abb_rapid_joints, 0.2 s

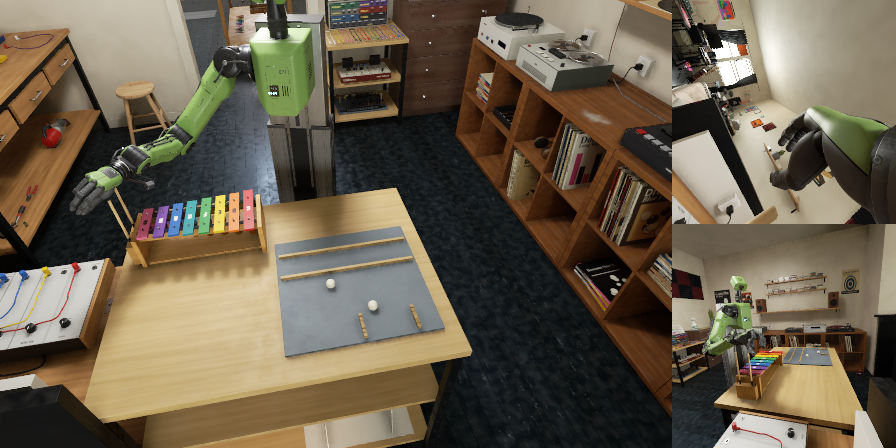R joints 18 39 97 -24 1, 666 -426 296, 76 -49 -43, 62 35 70, 39, tips 15 20 124, 24 74 125, 6 74 126, -10 40 66. Torso joints 724. Base. Camera 1390 386 981, -73 -12 -68, -14 99 -3
MoveAbsJ [18.1,38.6,96.9,-23.9,1.1], vmax, fine, tool0;
g_MoveTo 39.4;
Set_thumb [15.2,19.8,124.2];
Set_index [23.7,74.2,125.1];
Set_middle [6.3,74.1,125.5];
Set_ring [-10.0,40.2,66.5];
Set_torso [723.6];
Set_base [0.0,0.0,0.0];

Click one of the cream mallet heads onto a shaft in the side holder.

MoveAbsJ [23.7,32.1,93.7,-32.8,-1.0], vmax, fine, tool0;
g_MoveTo 39.5;
Set_thumb [15.3,19.6,124.2];
Set_index [23.6,74.4,125.1];
Set_middle [6.2,74.3,124.8];
Set_ring [-10.0,40.2,66.6];
